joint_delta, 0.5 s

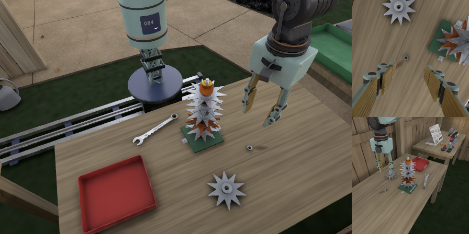R joints -3 62 52 0 65 -103, 1075 62 223, 1 0 -100, -96 -28 -1, 68. Torso joints 164. Camera 1362 -327 741, -58 21 -79, 39 92 -4

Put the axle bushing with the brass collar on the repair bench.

R523411563500534477500
